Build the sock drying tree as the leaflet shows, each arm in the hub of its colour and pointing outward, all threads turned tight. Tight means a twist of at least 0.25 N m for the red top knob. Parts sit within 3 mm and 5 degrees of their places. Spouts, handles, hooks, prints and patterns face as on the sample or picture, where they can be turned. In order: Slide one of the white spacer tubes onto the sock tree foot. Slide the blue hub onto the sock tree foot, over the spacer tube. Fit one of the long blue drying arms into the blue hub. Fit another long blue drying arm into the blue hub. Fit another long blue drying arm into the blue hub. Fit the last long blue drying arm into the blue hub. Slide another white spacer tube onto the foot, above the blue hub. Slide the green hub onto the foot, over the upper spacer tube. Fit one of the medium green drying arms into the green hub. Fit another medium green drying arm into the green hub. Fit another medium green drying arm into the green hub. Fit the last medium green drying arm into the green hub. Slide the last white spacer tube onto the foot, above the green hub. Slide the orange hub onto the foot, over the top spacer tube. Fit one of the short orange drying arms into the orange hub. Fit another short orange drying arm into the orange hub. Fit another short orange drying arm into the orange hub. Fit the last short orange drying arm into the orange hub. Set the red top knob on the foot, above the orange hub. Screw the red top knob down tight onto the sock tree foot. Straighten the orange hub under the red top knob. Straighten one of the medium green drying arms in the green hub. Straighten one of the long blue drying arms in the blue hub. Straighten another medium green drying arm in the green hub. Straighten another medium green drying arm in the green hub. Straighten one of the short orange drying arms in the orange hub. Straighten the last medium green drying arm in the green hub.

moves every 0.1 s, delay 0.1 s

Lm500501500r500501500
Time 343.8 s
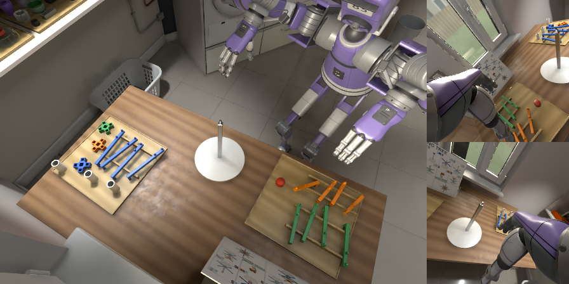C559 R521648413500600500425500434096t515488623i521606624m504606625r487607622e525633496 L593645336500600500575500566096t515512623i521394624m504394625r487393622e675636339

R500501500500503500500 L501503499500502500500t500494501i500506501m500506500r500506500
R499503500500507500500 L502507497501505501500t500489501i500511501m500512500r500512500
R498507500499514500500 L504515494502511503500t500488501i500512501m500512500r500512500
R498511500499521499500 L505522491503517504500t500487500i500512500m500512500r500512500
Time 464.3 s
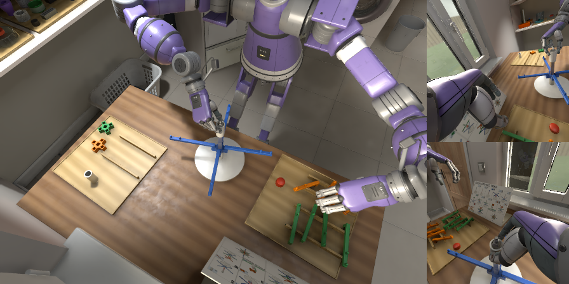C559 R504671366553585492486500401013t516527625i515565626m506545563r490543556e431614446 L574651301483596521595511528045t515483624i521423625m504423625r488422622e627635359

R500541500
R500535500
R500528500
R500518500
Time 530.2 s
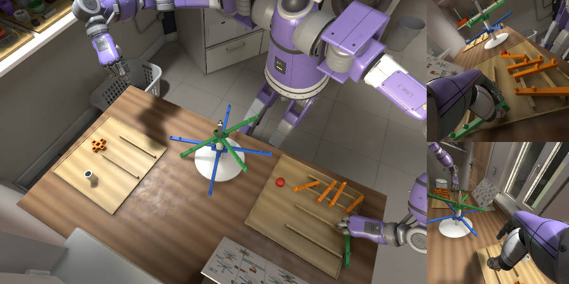C559 R425652407526596496525490404028t515516624i515577626m507543574r490540566e453626482 L614719295501600509594502466012t515468624i524440626m506441625r490460566e642625333

Li500506500
Lt500495499i500502499m500503499
Lt501486496i499504497m500506497r500499498
Lt503478493i498507496m499509496r500500497
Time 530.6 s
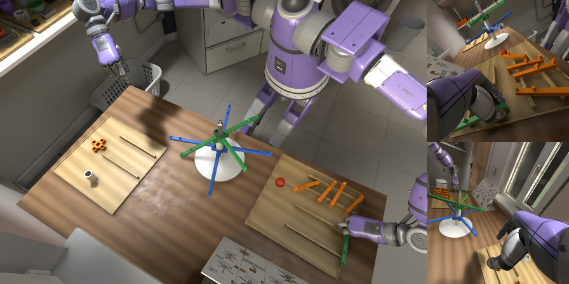C559 R425652407526596496525490404028t515516624i515577626m507543574r490540566e453626482 L614719295501600509594502466011t514469624i524445626m506441626r490460566e642625333

Lt503479492i498509496m499509495r500500497
Lt503480493i498510496m499510496r500500497
Li498511496r500500497
hold
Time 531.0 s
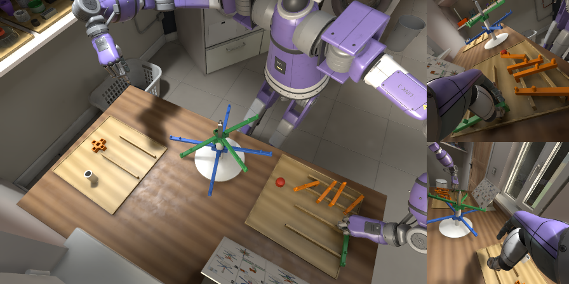C559 R425652407526596496525490404028t515516624i515577626m507543574r490540566e453626482 L614719295501600509594502466007t515465624i524444625m506443625r490460562e642625333

Lr500499497
hold
L500499500t503477491i497512495m500511494r500499497
L500496500t503476490
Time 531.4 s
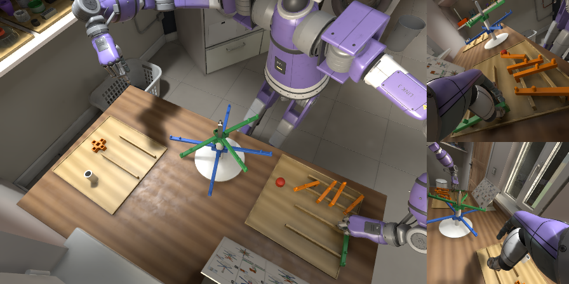C559 R425652407526596496525490404028t515516624i515577626m507543574r490540566e453626482 L614719295501600509594502466007t515466624i525444625m506443625r490459558e642625333

L500491500t503475490i496513495m499512494r500499498
L496486499500503500500
L491482497500506500500t504475490r500499499
L480482495500513500500r500499499
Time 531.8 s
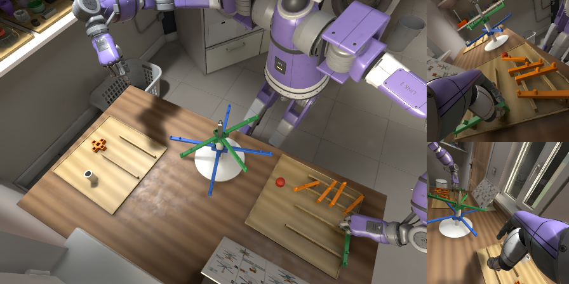C559 R425652407526596496525490404028t515516624i515577626m507543574r490540566e453626482 L613714294501600509593502463007t515466624i523444626m505443625r490458556e643623334

L470484493500520500500
L459487494500527500500
L454488498500532500500
L453485508500533500500
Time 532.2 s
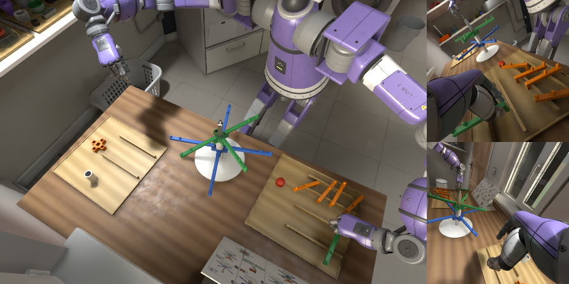C559 R425652407526597497525490404028t515516624i515577626m507543574r490540566e453626482 L601708292503600508578503437007t515466624i523444626m505444625r490457555e637625330

L454481518500533500500e475494488
L459476528500530500500e486490493
L462471537500528500500
L469470545501524500500
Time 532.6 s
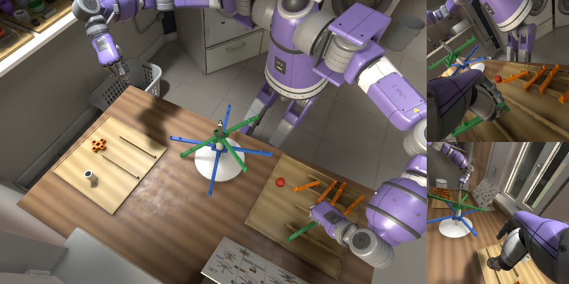C559 R425652407526596497525490404028t515516624i515577626m507543574r490540566e453627482 L581699302507600505538502408007t515466624i523444626m505444625r490457555e627623324

L473468549501521501500t502475490i498514494
L478469553501518500500
L481469554501515500500
L482470555501513500500
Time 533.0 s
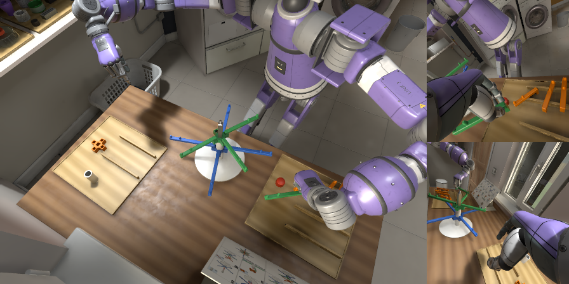C559 R425652407526596497525490404028t515516624i515577626m507543574r490540566e453626482 L571687319508600503514502401007t514466624i524444625m505443625r490457555e628621325

L482470556501512500500
L482472556501511500500e488492495
L481472557502511500500e482490493
L480474556502511500500e473490491
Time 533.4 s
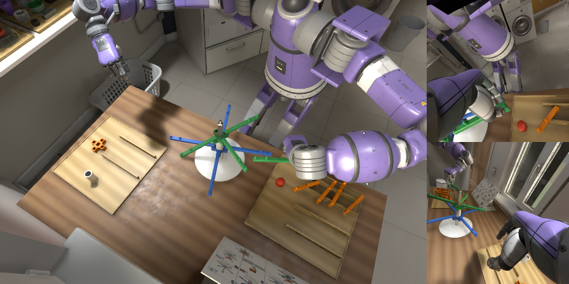C559 R425651407526596496525490404028t515516624i515577626m507543574r490540566e453626482 L563675341509600501497501400007t514466624i524444625m505443625r490457555e626619324

L478475556502512500500e462490489
L473477555502513500500e450488488
L469480552502514500500e437489491
L462483548501516500500e426487496
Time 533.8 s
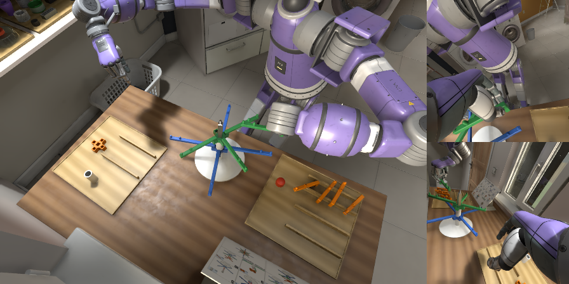C559 R425652407526596497525490404028t515516624i515577626m507543574r490540566e453626482 L553665363509600500478502402007t514466624i524444625m505443625r490457555e611614319

L455488543501519500500e418490503
L447495534502521500500e414493513
L443501525502522500500e419498521
L441507512501523501500e428504527
